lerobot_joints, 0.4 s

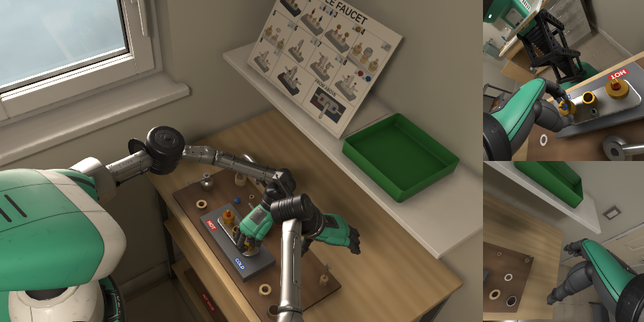R joints 101 17 -87 84 -117 82 -112, 570 27 327, 0 0 -100, 100 0 0, 96, tips 15 -12 123, 21 106 124, 4 106 125, -13 107 122, -28 104 102. L joints 84 35 -101 59 119 -97 -135, 472 240 91, -1 0 -100, 91 41 -1, 32, tips 17 -23 125, 24 -70 126, 6 -70 125, -10 -43 56, -22 -42 51. Torso joints 302. Base. Camera 195 -479 1237, 22 65 -73, 95 -31 2
{"right_j1.pos": 101.4, "right_j2.pos": 17.1, "right_j3.pos": -86.6, "right_j4.pos": 84.2, "right_j5.pos": -117.5, "right_j6.pos": 81.9, "right_j7.pos": -111.8, "right_grip.pos": 100, "right_thumb_x.pos": 14.9, "right_thumb_y.pos": -12.0, "right_thumb_z.pos": 123.1, "right_index_x.pos": 21.1, "right_index_y.pos": 105.6, "right_index_z.pos": 124.2, "right_middle_x.pos": 3.9, "right_middle_y.pos": 106.3, "right_middle_z.pos": 125.3, "right_ring_x.pos": -12.5, "right_ring_y.pos": 106.7, "right_ring_z.pos": 121.6, "right_little_x.pos": -28.2, "right_little_y.pos": 104.4, "right_little_z.pos": 102.2, "left_j1.pos": 83.6, "left_j2.pos": 35.4, "left_j3.pos": -101.5, "left_j4.pos": 58.5, "left_j5.pos": 118.8, "left_j6.pos": -97.3, "left_j7.pos": -134.8, "left_grip.pos": 33, "left_thumb_x.pos": 17.0, "left_thumb_y.pos": -23.4, "left_thumb_z.pos": 124.5, "left_index_x.pos": 23.8, "left_index_y.pos": -70.4, "left_index_z.pos": 125.7, "left_middle_x.pos": 5.8, "left_middle_y.pos": -69.6, "left_middle_z.pos": 125.2, "left_ring_x.pos": -9.9, "left_ring_y.pos": -42.7, "left_ring_z.pos": 55.7, "left_little_x.pos": -21.8, "left_little_y.pos": -41.9, "left_little_z.pos": 51.1, "t1.pos": 302.4, "forward.pos": 0.0, "left.pos": 0.0, "turn_left.pos": 0.0}

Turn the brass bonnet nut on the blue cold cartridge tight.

{"right_j1.pos": 101.4, "right_j2.pos": 17.0, "right_j3.pos": -86.6, "right_j4.pos": 84.2, "right_j5.pos": -117.5, "right_j6.pos": 81.9, "right_j7.pos": -111.7, "right_grip.pos": 100, "right_thumb_x.pos": 14.9, "right_thumb_y.pos": -12.0, "right_thumb_z.pos": 123.1, "right_index_x.pos": 21.1, "right_index_y.pos": 105.6, "right_index_z.pos": 124.2, "right_middle_x.pos": 3.9, "right_middle_y.pos": 106.3, "right_middle_z.pos": 125.3, "right_ring_x.pos": -12.6, "right_ring_y.pos": 106.7, "right_ring_z.pos": 121.6, "right_little_x.pos": -28.2, "right_little_y.pos": 104.3, "right_little_z.pos": 102.2, "left_j1.pos": 82.3, "left_j2.pos": 42.0, "left_j3.pos": -99.1, "left_j4.pos": 63.9, "left_j5.pos": 123.1, "left_j6.pos": -88.3, "left_j7.pos": -118.7, "left_grip.pos": 40, "left_thumb_x.pos": 17.0, "left_thumb_y.pos": -18.9, "left_thumb_z.pos": 124.6, "left_index_x.pos": 24.0, "left_index_y.pos": -74.5, "left_index_z.pos": 125.6, "left_middle_x.pos": 5.8, "left_middle_y.pos": -74.3, "left_middle_z.pos": 125.0, "left_ring_x.pos": -10.1, "left_ring_y.pos": -42.1, "left_ring_z.pos": 56.0, "left_little_x.pos": -21.2, "left_little_y.pos": -41.5, "left_little_z.pos": 51.1, "t1.pos": 302.4, "forward.pos": 0.0, "left.pos": 0.0, "turn_left.pos": 0.0}
